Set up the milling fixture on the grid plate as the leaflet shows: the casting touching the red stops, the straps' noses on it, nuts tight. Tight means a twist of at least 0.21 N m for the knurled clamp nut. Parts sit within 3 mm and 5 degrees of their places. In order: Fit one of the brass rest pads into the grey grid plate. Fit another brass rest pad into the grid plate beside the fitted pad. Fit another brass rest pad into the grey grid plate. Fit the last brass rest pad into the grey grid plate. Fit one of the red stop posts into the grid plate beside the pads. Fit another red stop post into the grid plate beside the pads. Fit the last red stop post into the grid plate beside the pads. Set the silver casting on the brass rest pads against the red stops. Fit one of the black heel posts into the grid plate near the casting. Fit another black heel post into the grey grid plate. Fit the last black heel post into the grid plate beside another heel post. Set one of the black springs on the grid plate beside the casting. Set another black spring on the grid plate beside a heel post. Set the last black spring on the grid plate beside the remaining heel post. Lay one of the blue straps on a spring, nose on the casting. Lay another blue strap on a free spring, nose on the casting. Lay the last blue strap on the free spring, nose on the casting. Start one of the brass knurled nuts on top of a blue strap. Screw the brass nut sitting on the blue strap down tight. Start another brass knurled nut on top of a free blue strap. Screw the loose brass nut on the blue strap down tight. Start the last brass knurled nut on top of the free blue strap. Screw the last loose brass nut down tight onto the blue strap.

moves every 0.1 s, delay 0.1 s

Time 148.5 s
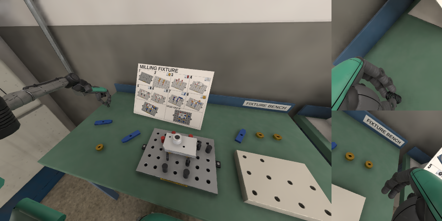C541 R623575282500600501541499591048t515515624i524578626m506578625r490540566l479539560e617529174 L399606389500600500448500415007t515464624i524442625m506442625r490460562l479460556e394542289 E515535

L537487465499517500500r500500497l500500498
L540490463499519500500
L541491463500519500500r500499497l500499498
L541492462500519500500
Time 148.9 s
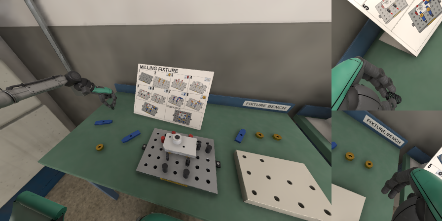C540 R623576283500600501541499591048t515515624i524578626m506578625r490540566l479539560e617529175 L416600374499600500428500431007t515464624i524442626m506442625r490460559l479460553e386538280 E515535

L541492462499519499500
L541492462499519499500t502486496r500499499l500499499
L541492462499519500500
L541492462499519500500
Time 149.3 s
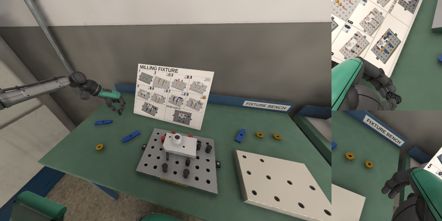C540 R623576283500600501541499591048t515515624i524578626m506578625r490540566l479539560e617529175 L436596356499600501410500456007t515465624i524443625m506443625r490459557l478459552e381538272 E515535

L541492462499519499500r499499499
L541491462499519499500
L541492462499519500500
L541492463499519500500
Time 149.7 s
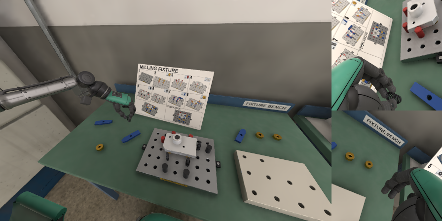C540 R623576283500600501541499591048t515515624i524578626m506578625r490540566l479539560e617529175 L452593342499600501402500479007t515465625i524443625m506443625r490458556l478458551e381537272 E515535

L541492463499519500500e506495512
L541491462499519500500
L541491462499518500500
L541492462499518499500
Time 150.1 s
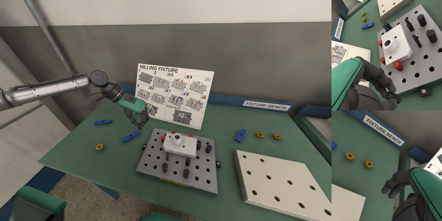C540 R623575282500600501541499591048t515515624i524578626m506578625r490540566l479539560e617529175 L470589326499600500400499508007t515465625i524443625m506443625r490458556l478458551e383536276 E515535

L540492463500519499500
L540492463500519500500e519494524
L540493463499518500500e524493527
L538496466499517500500e524495526
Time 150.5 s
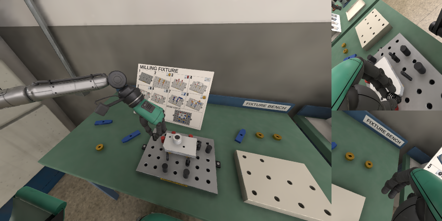C540 R623575283500600501541499591048t515515624i524578626m506578625r490540566l479539560e617529175 L490586308499600500408499538007t515465625i524443625m506443625r490458556l478458551e393533288 E515535

L526509477500511500500e518500518
L513518488500506499500
L504515495
hold
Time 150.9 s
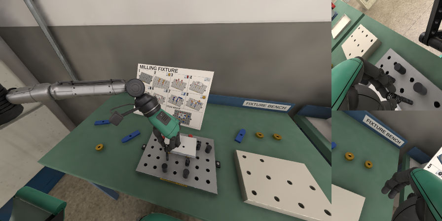C540 R623576282500600501541499591048t515515624i524578626m506578625r490540566l479539560e616529175 L497590301499600500413499549007t515465625i524443625m506443625r490458556l478458551e398534294 E515535

hold
hold
L500500499499500501500
L499501498499500502500
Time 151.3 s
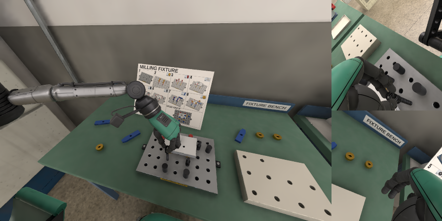C540 R623575282500600501541499591048t515515624i524578626m506578625r490540566l479539560e617529175 L497591301499600500413500549007t515465625i524443625m506443625r490458556l478458551e399534294 E515535

L500503499
L502504500
L502504501
L502505501
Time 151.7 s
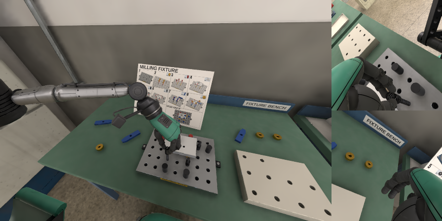C540 R623575282500600501541499591048t515515624i524578626m506578625r490540566l479539560e617529175 L498592301498600499413499549007t515465625i524443625m506443625r490458556l478458551e400535295 E515535

L501509500
L499514499
L498519500
L499522500
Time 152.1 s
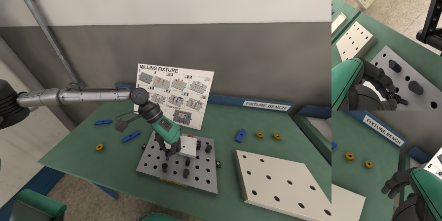C540 R623575282500600501541499591048t515515624i524578626m506578625r490540566l479539560e617529175 L498598301498600499413499549007t515465625i524443625m506443625r490458556l478458551e400537295 E515535

L500522500
L500520500
L500512500
hold
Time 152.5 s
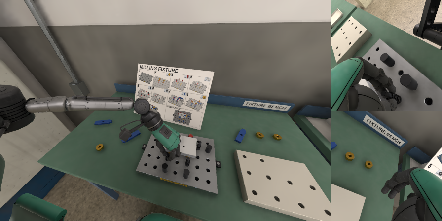C540 R623575282500600501541499591048t515515624i524578626m506578625r490540566l479539560e617529175 L498606301498600499413499549007t515465625i524443625m506443625r490458556l478458551e401540296 E515535

hold
hold
Lt501489496i498507498m500505498r500499500
Lt500496499i499502499m500502499
Lt500501500i500499500m500499500r500501500
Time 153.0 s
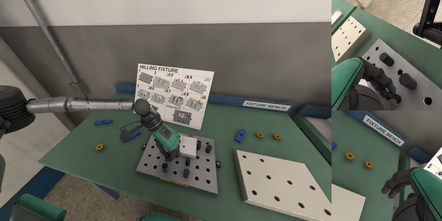C540 R623575283500600501541499591048t515515624i524578626m506578625r490540566l479539560e617529175 L498606301498600499413499549007t515465625i524443626m506443625r490458556l478458551e401540296 E515535

Lt500501500i500498500m500498500r500501500
Lt500501500i500498500m500498500
Lt500502500i500498500m500497500
Lt500505500i500495500m500494500r500500501l500501501
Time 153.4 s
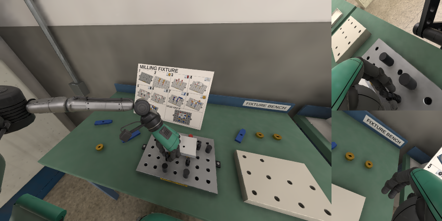C540 R623575282500600501541499591048t515515624i524578626m506578625r490540566l479539560e617529175 L498606301498600499413499549011t515467625i524441626m506441625r490459556l478458551e401540296 E515535

Lt500510500i500489500m500489500r500501502l500501504
Lt500514499i500485500m500485500r500501506l500501503
Lt500513499i500486500m500486500r500501504l501502504
Lr500500503l501502503
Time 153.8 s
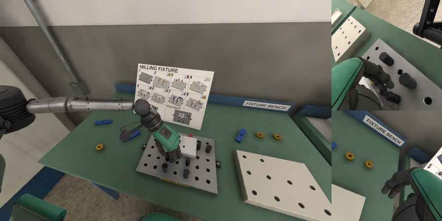C540 R623575282500600501541499591048t515515624i524578626m506578625r490540566l479539560e617529175 L498606301498600499413499549035t515478625i524428626m506428625r490460560l478460555e401540296 E515535

Lr500500502l501501503
Lr500500502
Lr500500502l501500502
L500498500r500500502
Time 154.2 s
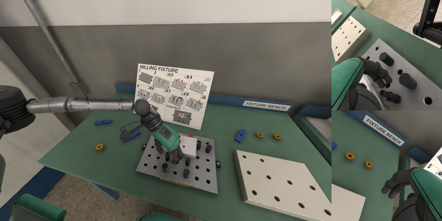C540 R623575282500600501541499591048t515515624i524578626m506578625r490540566l479539560e617529175 L498606301498600499413499549048t515485624i524422626m506422625r490460563l479461558e401540296 E515535

L500488500r500500502e500492500
L500477500500499500500r500500502l500500501
L499469503500497500500
L498468508500492501500
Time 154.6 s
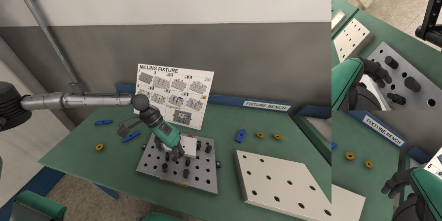C540 R623576283500600501541499591048t515515624i524578626m506578625r490540566l479539560e617529175 L498598302498600499412499547048t515485624i524422626m506422625r490460566l479461559e400537295 E515535

L496478518500483500500
L494491527500474500500
L493498532500470500500
L493499533501469500500e491495491
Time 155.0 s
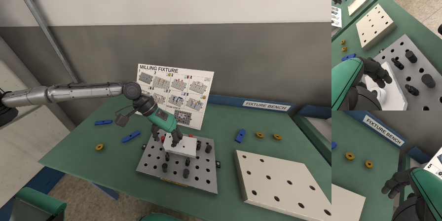C540 R623576283500600501541499591048t515515624i524578626m506578625r490540566l479539560e617529175 L495592312498600499401499514048t515485624i524422626m506422625r490460566l479461560e395535291 E515535

L493499533501469500500e493494493
L493499532501469500500
L493500532501469500500
L494500533501469500500
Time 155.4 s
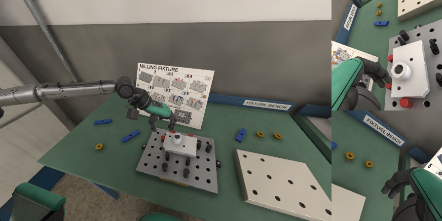C541 R623575282500600501541499591048t515515624i524578626m506578625r490540566l479539560e616529174 L493591324499600498403499474048t515485624i524422626m506422625r490460566l479461560e393532288 E515535

L494501532501470500500
L494503529502473500500
L495512520501481500500
L498520511501490500500
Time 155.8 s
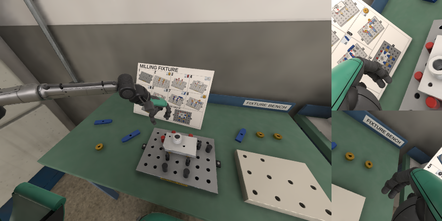C541 R623575282500600501541499591048t515515624i524578626m506578625r490540566l479539560e616529174 L490593338500600499424499435048t515485624i524422626m506422625r490460566l479461560e394533290 E515535

L500516504501496500500
hold
hold
hold
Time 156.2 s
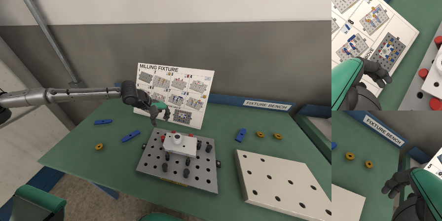C541 R623575282500600501541499591048t515515624i524578626m506578625r490540566l479539560e617529174 L490597339500600499426500432048t515485624i524422626m506422625r490460566l479461560e395534290 E515535

hold
B499499501
B494497507
B484492519
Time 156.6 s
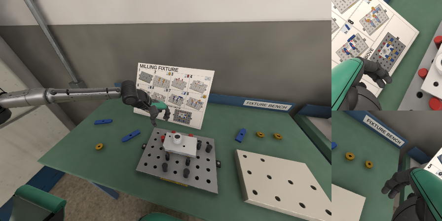C541 R623575282500600500541500591048t515515624i524578626m506578625r490540566l479539560e617529174 L490598338500600499426500432048t515485624i524422626m506422625r490460566l479461560e395534289 E515535

B472486532
B464481543
B459478549
B457477551
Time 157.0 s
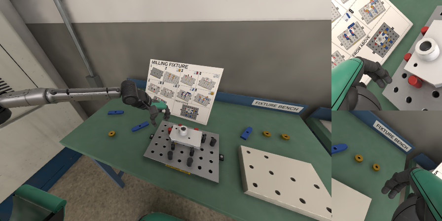C541 R623575282500600501541499591048t515515624i524578626m506578625r490540566l479539560e617529175 L490597339500600500426500432048t515485624i524422626m506422625r490460566l479461560e395534291 E515535

B459478548
B465481542
B474486532
B485493519
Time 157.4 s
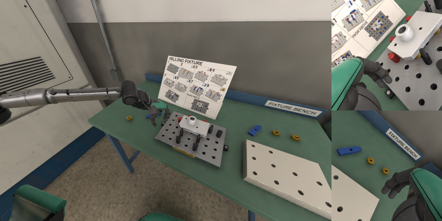C540 R623575282500600501541499591048t515515624i524578626m506578625r490540566l479539560e616529175 L490597339500600500426500432048t515485624i524422626m506422625r490460566l479461560e395534294 E515535

hold
hold
hold
hold
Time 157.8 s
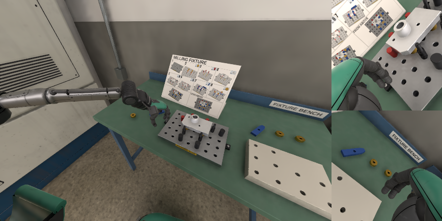C541 R623575282500600500541500591048t515515624i524578626m506578625r490540566l479539560e617529174 L490598338500600499426500432048t515485624i524422626m506422625r490460566l479461560e395534290 E515535

hold
hold
hold
hold
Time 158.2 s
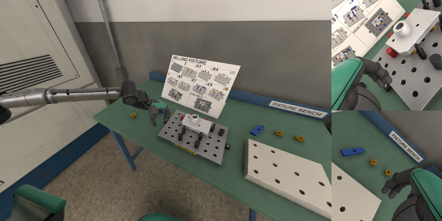C541 R623575282500600501541499591048t515515624i524578626m506578625r490540566l479539560e616529175 L490597339500600500426500432048t515485624i524422626m506422625r490460566l479461560e395534291 E515535

E493500
E473500
E448500
E435500
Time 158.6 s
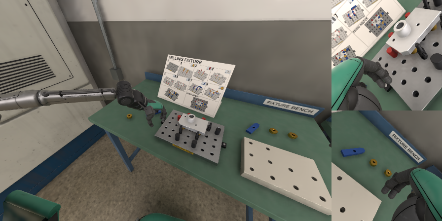C541 R620575289500600501536499593048t515515624i524578626m506578625r490540566l479539560e619529181 L483597338500600500430500428048t515485624i524422626m506422625r490460566l479461560e391534284 E512535

E444500
hold
hold
hold
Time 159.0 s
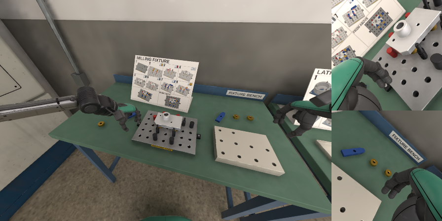C541 R603575314500600501514499599048t515515624i524578626m506578625r490540566l479539560e626529209 L459597331500600500448500415048t515485624i524422626m506422625r490460566l479461560e381534258 E499535

hold
hold
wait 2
L497500505500495500500
L494501511500488500500
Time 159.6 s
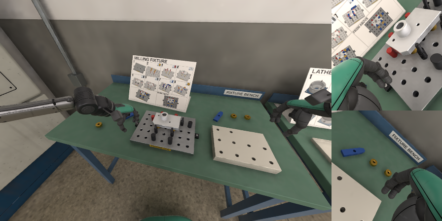C541 R602575315500600501514499599048t515515624i524578626m506578625r490540566l479539560e626529209 L458597331500600500449500414048t515485624i524422626m506422625r490460566l479461560e381534258 E498535

L490503519500480500500
L487504525500474500500
L486505528500471500500
L485505529501470500500
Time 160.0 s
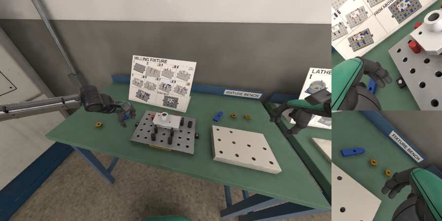C541 R602575315500600501514499599048t515515624i524578626m506578625r490540566l479539560e626529209 L453599340501600499479499402048t515485624i524422626m506422625r490460566l479461560e383535262 E498535

L485504529501470501500e516499521
L485504529500469501500e519498523
L485504529500469501500e522501524
L485505529501470501500e523503523
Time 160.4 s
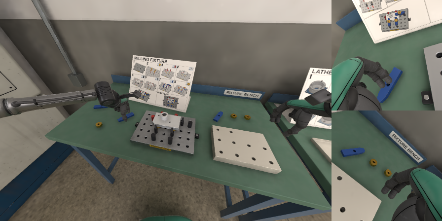C541 R602575315500600501514499599048t515515624i524578626m506578625r490540566l479539560e626529209 L446601353501600499525499403048t515485624i524422626m506422625r490460566l479461560e390535270 E498535

L485507528501471501500e525504523
L486509526500473500500
L491516518500481500500
L496522509501490501500
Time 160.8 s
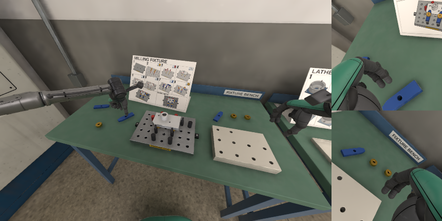C541 R602575315500600501514499599048t515515624i524578626m506578625r490540566l479539560e626529209 L439606365501600500563499422048t515485624i524422626m506422625r490460566l479461560e402538281 E498535

L499516502
L499505500
hold
hold
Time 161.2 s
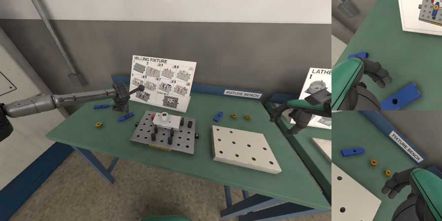C541 R602575315500600501514499599048t515515624i524578626m506578625r490540566l479539560e626529209 L439610366500600500565500424048t515485624i524422626m506422625r490460566l479461560e403540283 E498535

hold
hold
L500500499
hold
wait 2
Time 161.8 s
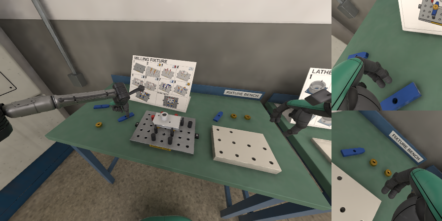C541 R602575315500600501514499599048t515515624i524578626m506578625r490540566l479539560e626529209 L439610365500600500565500424048t515485624i524422626m506422625r490460566l479461560e403540282 E498535

L501502499t500495501i500505500m500505500
L501505499499501500500
L501509499i500506500m500505500
L501510500t500499500i500501500m500501500
L501509500t500495499i500503500m500502500r500500499
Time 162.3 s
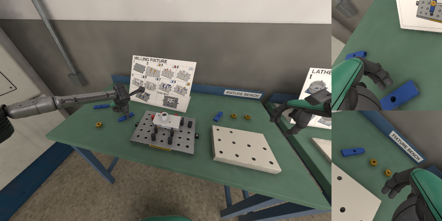C541 R602575315500600501514499599048t515515624i524578626m506578625r490540566l479539560e626529209 L439613365500600499565500424038t515480625i524427626m506427625r490460566l479461560e404542283 E498535

L500507500t500497500i500502500m500502500r500500501
Lt500496499i500503499r500500499
Lt500491498i499505499m500505499r500500498l500499498
Lt500501500i500499500m500501500r500500501l500499500
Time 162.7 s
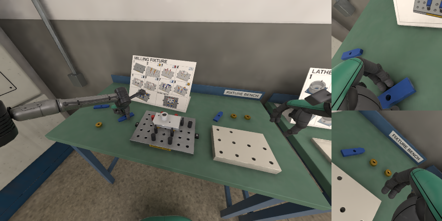C541 R602575315500600501514499599048t515515624i524578626m506578625r490540566l479539560e626529209 L440616365500600499564500424033t515477624i524430625m506429625r490460566l479461560e404543283 E498535

Lr500500501
Lt500501501i500501501m500501501
L500500500t500496500i500504500m500504500
Lt500495500i500505500m500505500
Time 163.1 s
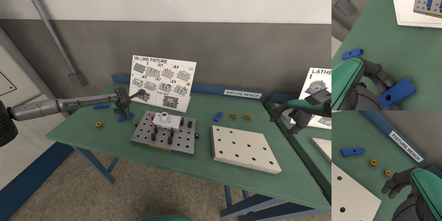C541 R602575315500600501514499599048t515515624i524578626m506578625r490540566l479539560e626529209 L439616365500600500565500424030t515476624i523431626m506431625r490460566l478461559e404543283 E498535

Lt500495500i500506500m500505500
Lt500496500i500501500m499500500
Lt501491497i499505498m500504498r500500499l501500499
Lt502481494i499509497m500509496r500500497l500500497
Lt503473489i498514495m500514494l501500497
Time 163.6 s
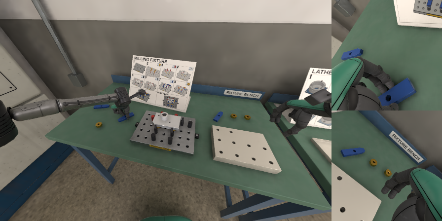C541 R602575315500600501514499599048t515515624i524578626m506578625r490540566l479539560e626529209 L440616365500600500565500424023t515472625i524434626m506433625r490460566l479460559e404543283 E498535

L500497500r500500497
L501487499i498514496r500500497l501499498e498492499
L503475499500501499500t502475491m499514495l500500498e496487498
L511468497500504500500r500500497l500500498e497485499
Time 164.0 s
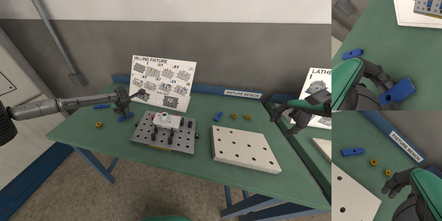C541 R602575315500600501514499599048t515515624i524578626m506578625r490540566l479539560e626529209 L440614365500600500564500424020t516470624i523435625m507435625r490460562l479460556e404541283 E498535

L520465495500507500500r500500497l500500498e499487500
L530468492500510500500e503487502
L538474490500512500500t502474490m499513494r500499497l500499498e507488504
L546482488499515500500e511492507
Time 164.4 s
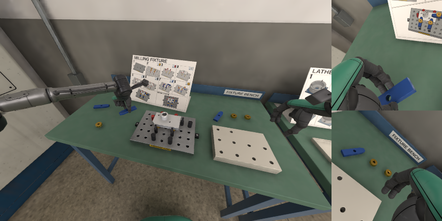C541 R602575315500600501514499599048t515515624i524578626m506578625r490540566l479539560e626529209 L450599363500600500555500416020t515470624i523435625m507435625r490460559l479460553e404534283 E498535

L550486488500516500500e515493509
L552489487500517500500r500499499l500499499
L552489487500517500500
L552490486500517500500
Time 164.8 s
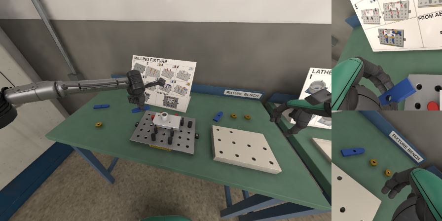C541 R602575315500600501514499599048t515515624i524578626m506578625r490540566l479539560e626529209 L472593358500600500533500406020t515470624i523435625m506435625r490459557l478459552e411532287 E498535

L552489486500517500500r499499499l500500499e523494510
L552489487500517500500e523494509
L552489487500517499500e525496509
L552489487499517499500e526497508
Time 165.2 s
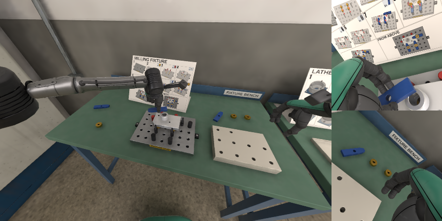C541 R602575315500600501514499599048t515515624i524578626m506578625r490540566l479539560e626529209 L492590353499600500511500401020t515470624i523435625m506435625r490458556l478458551e419531291 E498535

L551490487500517500500e527497507
L547498488500516500500e527501506
L541508489500513499500e524506505
L526517493500508499500e516509503
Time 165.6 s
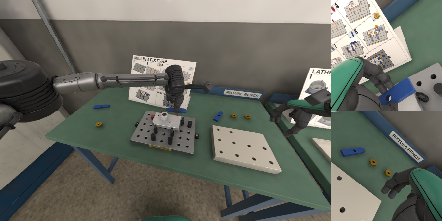C541 R602575315500600501514499599048t515515624i524578626m506578625r490540566l479539560e626529209 L516587348499600499483499401020t515470624i523435625m506435625r490458556l478458551e433531295 E498535

L511523497501504500500e508511502
L502515500
L499506500500500499500
L499499500
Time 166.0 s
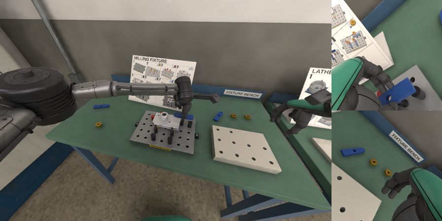C541 R602575315500600501514499599048t515515624i524578626m506578625r490540566l479539560e626529209 L521594346500600500478500403020t515470624i523435625m506435625r490458556l478458551e436534295 E498535

hold
hold
hold
L499500500
L499501501501501500500
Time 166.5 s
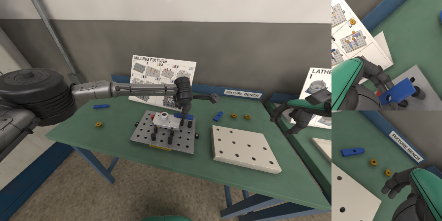C541 R602575315500600501514499599048t515515624i524578626m506578625r490540566l479539560e626529209 L521595346500600499478500402020t515470624i523435625m506435625r490458556l478458551e435534295 E498535

L500505501
L500509500
L500513500
L500515500
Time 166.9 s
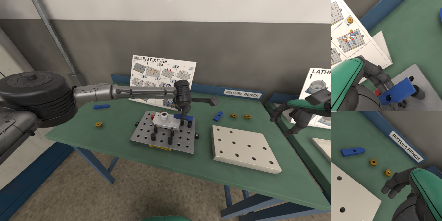C541 R602575315500600501514499599048t515515624i524578626m506578625r490540566l479539560e626529209 L521598347500600500477500403020t515470624i523435625m506435625r490458556l478458551e435535295 E498535

L500510500
hold
hold
L500500500t501480493i499510497m500510496r500499500
